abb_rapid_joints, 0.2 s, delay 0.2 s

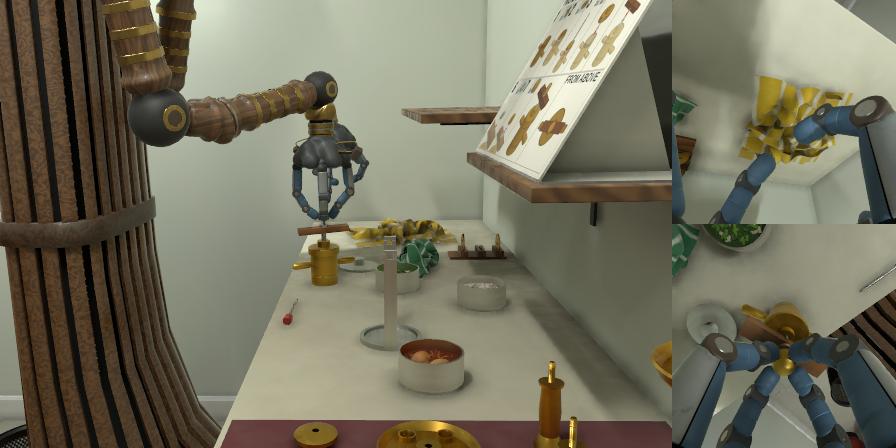R joints -74 9 20 94 -3 -102 -136, 371 193 951, 0 0 -100, -99 -16 0, 20, tips 0 -20 177, 20 0 177, 0 20 177, -20 0 177. L joints -15 -21 48 117 10 -84 -42, 379 569 969, 21 22 -95, -95 26 -15, 33, tips 0 27 163, 143 0 160, 0 -26 163, -146 0 158. Torso joints 646. Camera 588 -1237 1209, -13 97 -19, 99 13 -2
T_ROB_R: MoveAbsJ [-74.1,8.9,20.4,93.9,-3.3,-102.0,-136.0], vmax, fine, tool0;
T_ROB_R: g_MoveTo 20.1;
T_ROB_R: Set_thumb [0.0,-20.1,177.3];
T_ROB_R: Set_index [20.4,-0.1,177.1];
T_ROB_R: Set_middle [0.3,19.6,177.1];
T_ROB_R: Set_ring [-19.6,-0.2,177.4];
T_ROB_L: MoveAbsJ [-15.2,-21.5,47.5,116.7,10.0,-84.5,-41.6], vmax, fine, tool0;
T_ROB_L: g_MoveTo 33.2;
T_ROB_L: Set_thumb [0.0,26.6,162.5];
T_ROB_L: Set_index [143.3,0.1,160.0];
T_ROB_L: Set_middle [0.1,-26.2,162.6];
T_ROB_L: Set_ring [-146.0,-0.1,157.7];
Set_torso [645.6];

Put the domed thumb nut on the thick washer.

T_ROB_R: MoveAbsJ [-74.0,8.9,20.3,93.5,-3.3,-101.5,-135.9], vmax, fine, tool0;
T_ROB_R: g_MoveTo 4.9;
T_ROB_R: Set_thumb [0.0,-9.2,171.5];
T_ROB_R: Set_index [3.7,0.3,167.5];
T_ROB_R: Set_middle [1.4,4.1,168.6];
T_ROB_R: Set_ring [-2.6,-1.8,167.4];
T_ROB_L: Set_thumb [0.0,26.2,162.6];
T_ROB_L: Set_index [146.3,0.1,157.2];
T_ROB_L: Set_middle [0.1,-25.9,162.6];
T_ROB_L: Set_ring [-145.4,-0.1,157.8];
